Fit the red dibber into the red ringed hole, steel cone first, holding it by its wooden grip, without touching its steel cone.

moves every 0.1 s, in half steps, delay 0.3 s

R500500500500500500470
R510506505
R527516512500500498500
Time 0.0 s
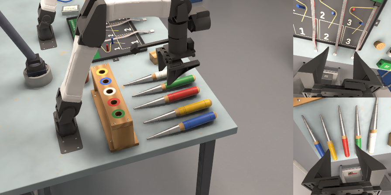C541 R509683482500600500469500595075 L463683623500600500469500595075

R547530521500502496500
R562544529
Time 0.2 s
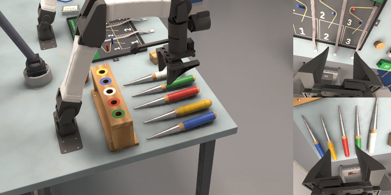C541 R509683482500600500469500595062 L463683623500600500469500595075

R564554529502502496500
R556558524502502494500
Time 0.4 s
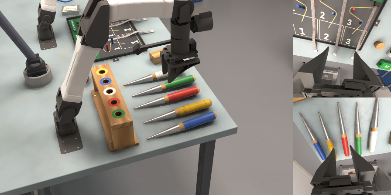C541 R512685483501600500469500595045 L463683623500600500469500595075

R541550519
R527544514500502496500
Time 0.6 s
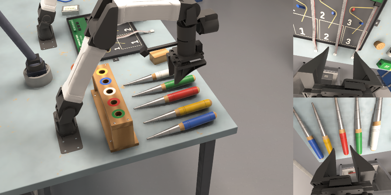C541 R518689486502600501470500595045 L463683623500600500469500595075

R515530509
hold
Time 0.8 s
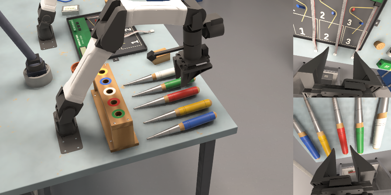C541 R523695488504600501470500595045 L463683623500600500469500595075

R502506500
hold
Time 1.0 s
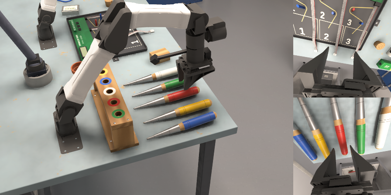C541 R525698489504600502471500596045 L463683623500600500469500595075

hold
R502512500
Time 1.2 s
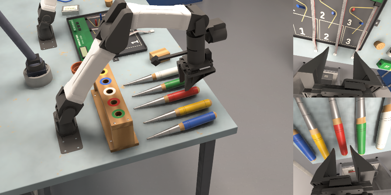C541 R526699490505600502471500596045 L463683623500600500469500595075

R502530500
R502544502
